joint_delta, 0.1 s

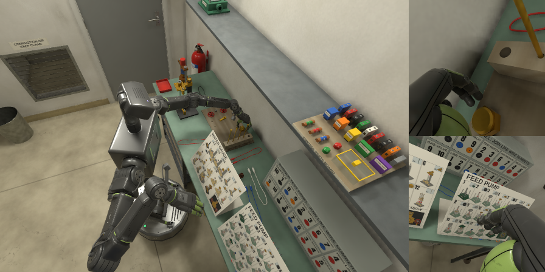R joints 28 94 18 137 -81 93 -132, 305 -314 1205, -1 0 -100, 100 1 -1, 96, tips 15 -12 123, 21 106 124, 4 106 125, -13 107 122, -28 104 102. L joints 59 43 -57 43 79 -46 -21, 640 431 862, -1 1 -100, -98 19 1, 51, tips 15 -13 125, 24 -80 125, 6 -79 126, -10 -41 66, -22 -39 59. Torso joints 470. Base. Camera 359 -625 2114, 0 60 -80, 100 6 4

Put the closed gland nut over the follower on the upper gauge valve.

R500499500500500501500500t500500500 L490485507472508515475500t500500500i500500501r500500500l500500500 B500500500
